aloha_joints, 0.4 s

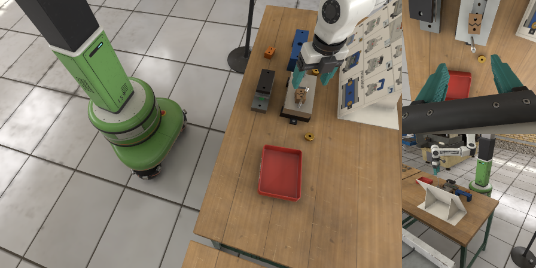R joints -48 72 88 86 -72 -90 22, 838 17 1023, 1 0 -100, 86 51 1, 70. Torso joints 568. Base. Camera 796 -507 1561, -27 40 -87, 90 43 -8
[-0.844, 1.261, 1.541, 1.503, -1.253, -1.576, 0.385, 0.75, 0.568, 0.000, 0.000, 0.000]

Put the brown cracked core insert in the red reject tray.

[-0.866, 1.212, 1.490, 1.501, -1.199, -1.624, -0.178, 0.56, 0.567, 0.000, 0.000, 0.000]
